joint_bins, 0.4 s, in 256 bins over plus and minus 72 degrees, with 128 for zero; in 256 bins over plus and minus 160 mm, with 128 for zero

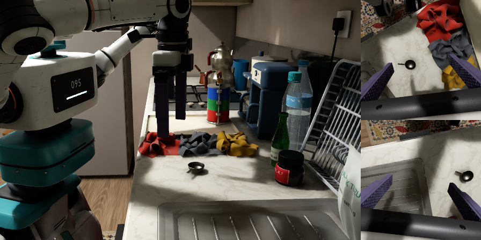R joints 129 22 -106 83 -55 95 -123, 460 -101 219, 0 0 -100, 0 100 0, 128. L joints 138 38 -107 101 128 -98 60, 391 171 238, 0 0 -100, 0 100 0, 128. Torso joints 335. Base. Camera 672 -799 446, -26 92 -29, 96 27 0

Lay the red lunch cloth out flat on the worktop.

128 128 128 128 128 128 128 255 128 128 128 128 128 128 128 255 128 125 128 149
